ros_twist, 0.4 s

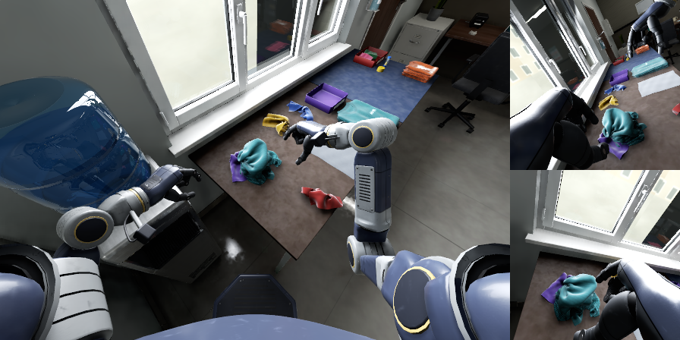R 497 -119 402, 7 34 -94, 92 35 20, 54, tips 15 0 125, 15 94 125, 7 43 74, -10 40 66, -21 39 59. L 368 172 387, 34 -38 -86, -81 35 -47, 17, tips 15 -24 125, 15 -70 125, 6 -43 74, -10 -40 66, -22 -39 59. Base. Head 0 54. Camera 105 0 834, 58 0 -81, 0 -100 0

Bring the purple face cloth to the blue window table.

right_twist: {linear: {x: 0.000, y: 0.000, z: 0.000}, angular: {x: 0.00, y: 0.00, z: 0.00}}
right_gripper: {position: 0.054}
right_thumb: {thumb_x: 0.000, thumb_y: 0.000, thumb_z: 0.000}
right_index: {index_x: 0.000, index_y: 0.000, index_z: 0.000}
right_middle: {middle_x: 0.000, middle_y: 0.000, middle_z: 0.000}
right_ring: {ring_x: 0.000, ring_y: 0.000, ring_z: 0.000}
right_little: {little_x: 0.000, little_y: 0.000, little_z: 0.000}
left_twist: {linear: {x: 0.069, y: 0.029, z: -0.098}, angular: {x: -0.13, y: 0.23, z: 0.28}}
left_gripper: {position: 0.018}
left_thumb: {thumb_x: 0.000, thumb_y: 0.000, thumb_z: 0.000}
left_index: {index_x: 0.000, index_y: 0.000, index_z: 0.000}
left_middle: {middle_x: 0.000, middle_y: 0.000, middle_z: 0.000}
left_ring: {ring_x: 0.000, ring_y: 0.000, ring_z: 0.000}
left_little: {little_x: 0.000, little_y: 0.000, little_z: 0.000}
cmd_vel: {linear: {x: 0.000, y: 0.000}, angular: {z: 0.000}}
head: {pan: 0.00, tilt: 0.00}
